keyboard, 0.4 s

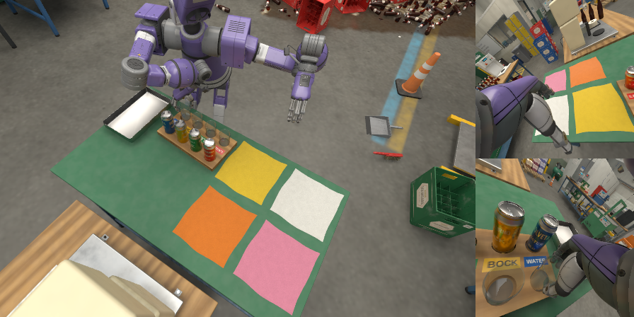R -207 938 868, 0 100 0, -96 0 -26, 44, tips 16 12 124, 24 72 125, 6 69 126, -10 43 56. L 252 696 669, 0 100 0, 18 0 98, 96, tips 15 12 123, 21 -106 124, 4 -106 125, -13 -107 122. Base. Camera 1035, 5 85 53, 100 -6 0

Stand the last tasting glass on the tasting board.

R> a4 f2 w2 x15
